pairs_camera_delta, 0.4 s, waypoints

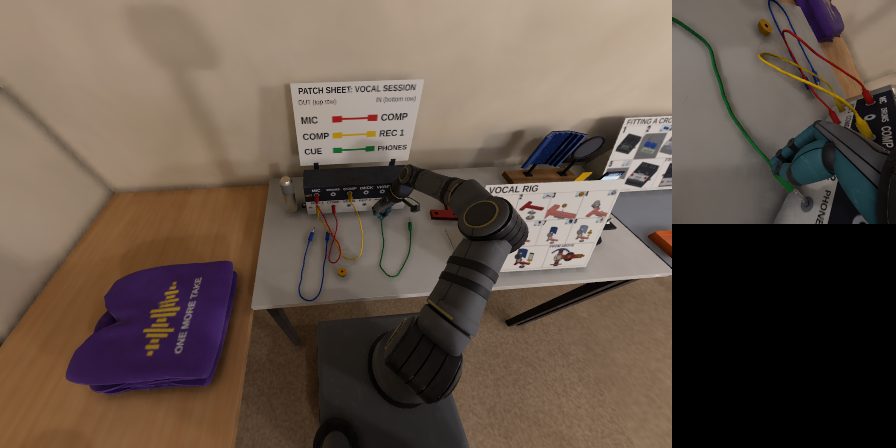R 180 -28 856, 25 43 87, -96 22 16, 0, tips 12 38 103, 18 43 106, 4 40 105. Base. Head -5 52. Camera 700, 0 -61 -79

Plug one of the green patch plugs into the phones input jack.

position x=-1 y=-13 z=+11 thumb thumb_x=+0 thumb_y=-1 thumb_z=+0 index index_x=+0 index_y=-2 index_z=-1 middle middle_x=+0 middle_y=+1 middle_z=+1
